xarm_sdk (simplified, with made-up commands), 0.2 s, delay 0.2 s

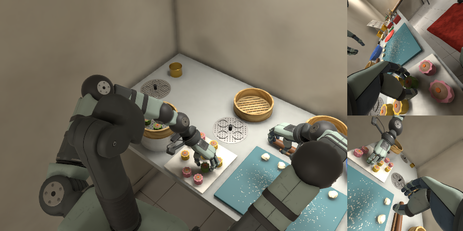R 551 -221 161, 7 12 -99, 50 86 14, 34, tips 13 16 105, 18 63 105, 4 63 105, -11 62 102. L 468 -5 33, -1 1 -100, -6 100 1, 34, tips 13 -16 105, 20 -62 105, 6 -62 105, -8 -34 55. Base. Camera -178 -291 1022, 60 36 -72, 46 -89 -7
right.set_servo_cartesian([550.6, -221.1, 160.8, 172.0, -0.1, 150.0])
right.set_gripper_position(363)
right.move_thumb(12.7, 15.7, 104.6)
right.move_index(17.6, 62.7, 105.2)
right.move_middle(3.7, 62.8, 105.1)
right.move_ring(-11.0, 62.4, 102.3)
left.set_servo_cartesian([467.6, -5.0, 33.5, 179.6, -0.3, -176.3])
left.set_gripper_position(354)
left.move_thumb(13.0, -15.9, 104.7)
left.move_index(20.4, -61.5, 105.3)
left.move_middle(5.7, -62.4, 104.8)
left.move_ring(-8.2, -33.6, 55.4)
base.move(0.0, 0.0, 0.0)

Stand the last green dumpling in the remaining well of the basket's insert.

right.set_servo_cartesian([550.3, -221.1, 160.9, 172.0, -0.1, 150.0])
right.set_gripper_position(358)
right.move_thumb(12.6, 15.7, 104.5)
right.move_index(17.3, 62.5, 105.0)
right.move_middle(3.7, 62.1, 105.0)
right.move_ring(-11.0, 62.6, 102.3)
left.set_servo_cartesian([467.4, -5.0, 29.9, 179.6, -0.2, -176.4])
left.set_gripper_position(262)
left.move_thumb(12.0, -17.8, 104.8)
left.move_index(19.4, -58.7, 105.4)
left.move_middle(5.7, -55.8, 105.8)
left.move_ring(-8.3, -33.6, 54.7)
